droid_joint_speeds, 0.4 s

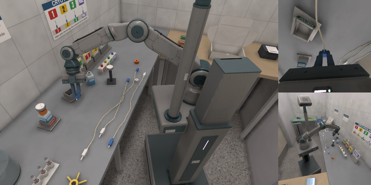R joints -72 54 17 63 10 68 77, 79 647 76, -40 -1 -92, 2 -100 0, 13. Torso joints 514. Base. Camera -594 397 711, 72 -9 -69, -10 -99 3

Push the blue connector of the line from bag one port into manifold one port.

[-0.08, -0.27, -0.15, 0.12, -0.41, 0.11, -0.26, 1.00, 0.000, 0.000, 0.000, 0.000]
